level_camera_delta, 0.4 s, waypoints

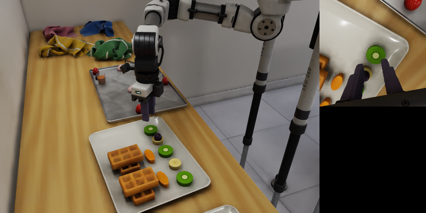R -43 503 726, -1 100 0, 41 1 91, 30. Base. Camera 583, -1 55 84, 100 2 0

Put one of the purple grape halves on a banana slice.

R419473629501484500500 B500500500
